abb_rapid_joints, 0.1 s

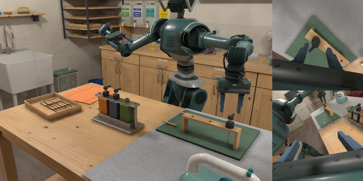R joints 52 32 -31 101 -57 87 -36, 393 -53 316, -36 88 -32, 93 31 -22, 110. L joints 87 100 -85 59 -91 92 17, 232 748 171, 0 0 -100, 85 -53 1, 50. Torso joints 476. Base. Camera 883 1449 565, -33 -88 -33, -93 36 -1
T_ROB_R: MoveAbsJ [51.8,31.9,-30.6,101.0,-57.4,87.3,-36.2], vmax, fine, tool0;
T_ROB_R: g_MoveTo 110.0;
T_ROB_L: MoveAbsJ [87.1,99.8,-84.6,59.2,-90.6,92.4,17.4], vmax, fine, tool0;
T_ROB_L: g_MoveTo 50.5;
Set_torso [476.0];
Set_base [0.0,0.0,0.0];

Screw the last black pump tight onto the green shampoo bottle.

T_ROB_L: MoveAbsJ [86.8,99.7,-84.8,58.0,-90.4,92.0,18.4], vmax, fine, tool0;
Set_base [0.2,-0.2,0.0];
